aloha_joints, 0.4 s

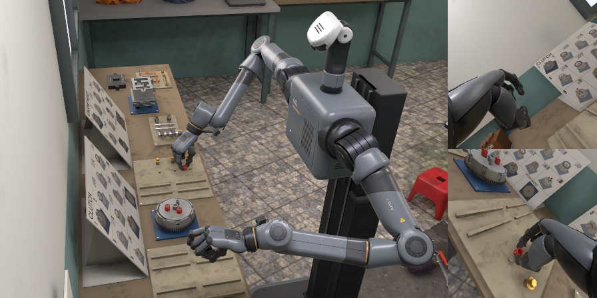R joints -7 93 -36 124 37 -20 41, 442 -336 21, 0 1 -100, 92 39 0, 4, tips 16 32 123, 25 60 124, 6 44 67, -13 41 59. L joints -24 56 -3 129 -5 -19 57, 529 306 198, 64 -12 -75, -74 14 -66, 13, tips 17 -26 108, 26 -67 110, 6 -44 75, -13 -40 67. Torso joints 709. Base. Camera 731 1221 1154, -23 -80 -55, -97 25 4
[-0.417, 0.984, -0.053, 2.252, -0.094, -0.329, 0.991, 0.14, 0.017, -0.026, 0.108, 0.026, -0.067, 0.110, 0.006, -0.044, 0.075, -0.013, -0.040, 0.067, -0.120, 1.627, -0.630, 2.170, 0.642, -0.347, 0.720, 0.04, 0.016, 0.032, 0.123, 0.025, 0.060, 0.124, 0.006, 0.044, 0.067, -0.013, 0.041, 0.059, 0.709, 0.000, 0.000, 0.000]

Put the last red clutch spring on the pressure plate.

[-0.417, 0.984, -0.053, 2.252, -0.093, -0.328, 0.991, 0.14, 0.017, -0.026, 0.108, 0.026, -0.067, 0.109, 0.006, -0.044, 0.075, -0.013, -0.040, 0.066, -0.142, 1.675, -0.572, 2.227, 0.637, -0.382, 0.797, 0.00, 0.018, 0.039, 0.121, 0.024, 0.054, 0.122, 0.006, 0.044, 0.064, -0.013, 0.041, 0.058, 0.709, 0.000, 0.000, 0.000]
